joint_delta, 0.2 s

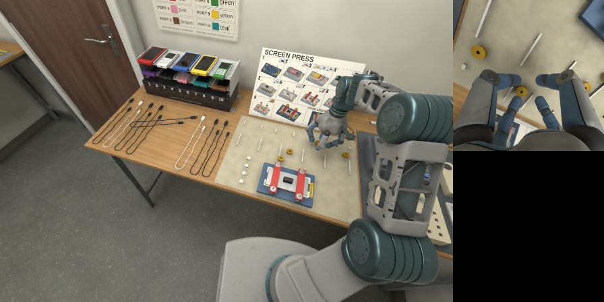R joints 61 -61 37 84 1 59 -68, 590 -144 48, -1 -1 -100, 38 93 -1, 44, tips 0 -32 158, 31 0 157, 0 31 158, -31 0 158. Torso joints 530. Base. Camera 13 173 690, 59 8 -80, 13 -99 0

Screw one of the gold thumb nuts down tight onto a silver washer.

R500500500501500500500490t500506500i495500500m500495500r505500500 B500500500
